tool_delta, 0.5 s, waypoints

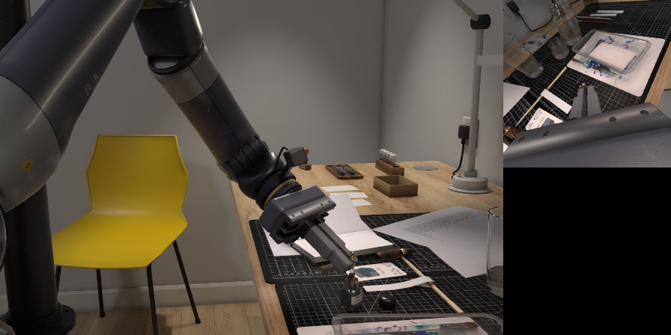R 124 276 702, 63 58 -52, -64 0 -77, 6. Camera 341, 0 20 98, 100 2 0

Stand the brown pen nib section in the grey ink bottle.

R500500500500500500514
